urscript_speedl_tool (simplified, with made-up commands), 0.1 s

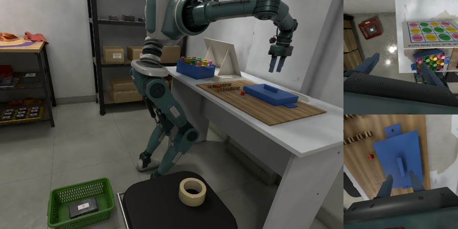R 547 214 1061, -1 100 1, 91 0 41, 44. L 256 11 1752, 1 100 0, 17 0 -99, 110. Base. Camera 1119, 3 43 90, 100 -7 0

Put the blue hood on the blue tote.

right: speedl(in_tool([0.000, 0.000, 0.000, 0.00, 0.00, 0.00]), a=5)
right: rq_move(153)
left: speedl(in_tool([0.000, 0.000, 0.000, 0.00, 0.00, 0.00]), a=5)
left: rq_move(0)
set_base([0.000, 0.000, 0.00])
